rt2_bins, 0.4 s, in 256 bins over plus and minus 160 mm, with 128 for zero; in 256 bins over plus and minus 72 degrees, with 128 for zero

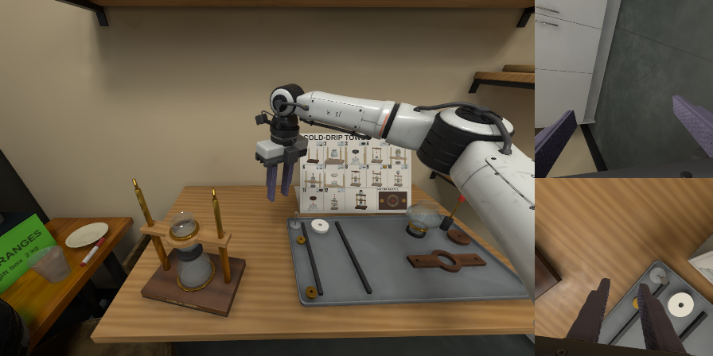R 583 -265 1051, 9 2 -100, 16 -99 0, 37. L -319 -28 602, -19 -84 -50, -20 54 -82, 128. Base. Head -24 30. Camera 153 -37 1381, 79 -36 -50, -41 -91 0

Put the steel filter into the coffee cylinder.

0 136 73 106 127 136 129 181 128 128 128 128 128 128 0 128 128 128 128 128
